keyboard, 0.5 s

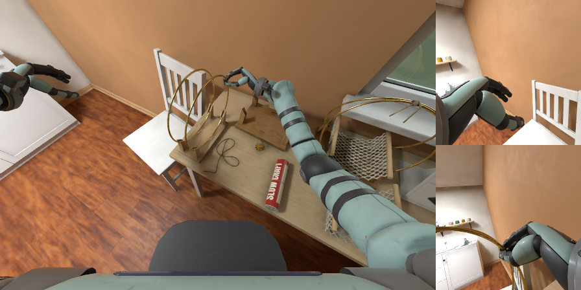R 32 356 517, -95 30 -5, -17 -39 91, 0, tips 12 33 104, 18 43 105, 3 42 105. L -387 251 344, 36 75 55, 56 30 -77, 44, tips 12 -11 105, 18 -68 105, 3 -67 106. Base. Head 0 50. Camera 1357, 0 84 54, 100 0 0

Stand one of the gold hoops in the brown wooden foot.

R> a14 r34 s23 i14 q2 l9
